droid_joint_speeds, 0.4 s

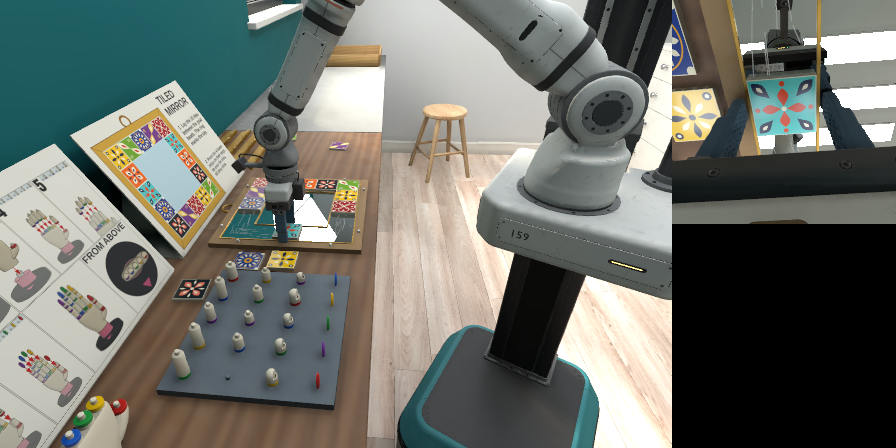R joints 66 48 103 0 29 -5, 275 -488 27, 0 0 -100, -88 -48 0, 66. Torso joints 505. Base. Camera 822 42 502, -69 -50 -53, -57 82 -3

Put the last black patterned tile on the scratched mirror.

[-0.08, -0.18, -0.06, 0.00, 0.24, 0.07, 0.40, 0.000, 0.000, 0.000, 0.000]
